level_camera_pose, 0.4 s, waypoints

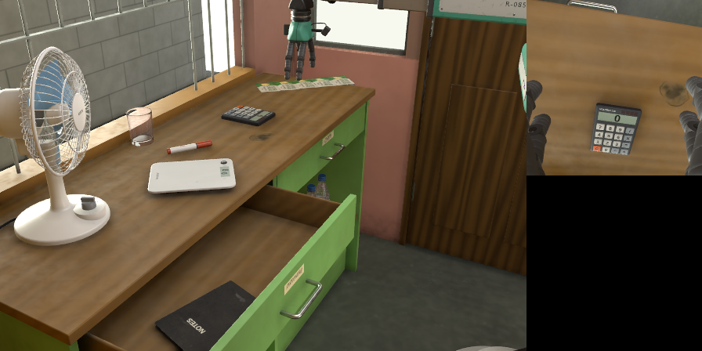R 107 477 1672, 0 100 0, -35 0 -94, 126, tips 18 -74 147, 18 74 147, -18 74 147, -18 -74 147. Camera 805, -1 45 89, 100 2 0
R527619668500600500465500406126t500500500i500500500m500500500r500500500

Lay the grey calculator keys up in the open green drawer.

R524619669501600500464500407126
